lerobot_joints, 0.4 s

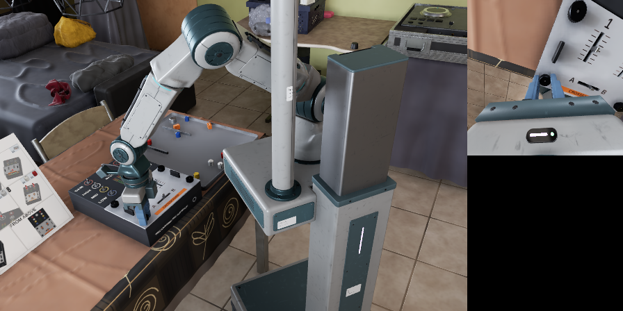R joints -112 47 -33 111 45 35 167, 88 479 90, 0 1 -100, 88 -47 -1, 22. Torso joints 548. Base. Camera -800 528 842, 78 -28 -56, -37 -93 -6
{"j1.pos": -112.5, "j2.pos": 47.4, "j3.pos": -33.5, "j4.pos": 110.6, "j5.pos": 45.0, "j6.pos": 35.2, "j7.pos": 167.3, "grip.pos": 20, "t1.pos": 547.7, "forward.pos": 0.0, "left.pos": 0.0, "turn_left.pos": 0.0}

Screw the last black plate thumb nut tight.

{"j1.pos": -112.7, "j2.pos": 47.5, "j3.pos": -33.9, "j4.pos": 110.6, "j5.pos": 45.1, "j6.pos": 35.1, "j7.pos": 168.2, "grip.pos": 32, "t1.pos": 547.8, "forward.pos": 0.0, "left.pos": 0.0, "turn_left.pos": 0.0}
